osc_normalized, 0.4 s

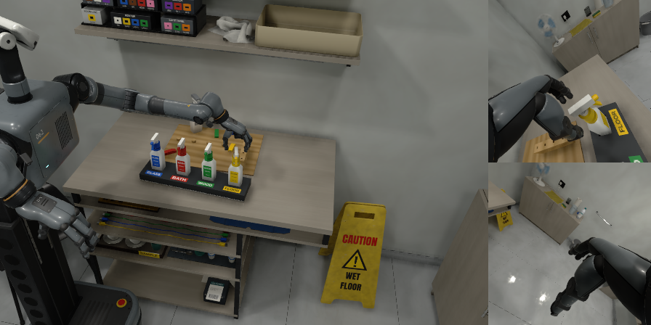R 391 -409 1328, 0 0 -100, 100 0 0, 96, tips 17 -13 122, 29 106 123, 6 107 125, -18 107 121. L 633 419 1039, 2 -1 -100, -99 -15 -2, 62, tips 16 -7 124, 27 -86 125, 6 -86 125, -13 -40 66. Base. Camera 858 -987 2051, -11 79 -61, 99 16 4

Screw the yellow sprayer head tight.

[0.000, 0.000, 0.000, 0.000, 0.000, 0.000, -1.00, 0.000, 0.000, 0.000, 0.000, 0.000, 0.000, 0.000, 0.000, 0.000, 0.000, 0.000, 0.000, 0.153, 0.130, 0.002, 0.005, 0.013, 0.028, -0.29, 0.000, 0.000, 0.000, 0.000, 0.000, 0.000, 0.000, 0.000, 0.000, 0.000, 0.000, 0.000, 0.000, 0.000, 0.000]
